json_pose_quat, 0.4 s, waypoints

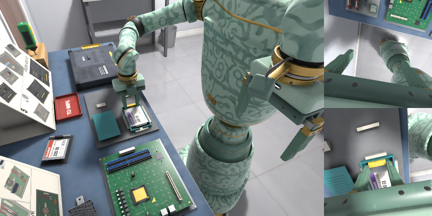R 461 -109 38, 0 2 -100, -100 0 0, 39. L 324 340 304, 0 0 -100, 0 -100 0, 110. Base. Camera 602 496 588, -30 -67 -68, -92 40 2
{"right": {"position": [0.461, -0.109, 0.038], "rotation": [0.005, -0.706, 0.708, 0.008], "gripper": 0.039}, "left": {"position": [0.324, 0.340, 0.304], "rotation": [0.000, 1.000, 0.000, 0.000], "gripper": 0.110}, "base": [0.000, 0.000, 0.000]}

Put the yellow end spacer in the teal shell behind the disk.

{"right": {"position": [0.461, -0.109, 0.033], "gripper": 0.029}}
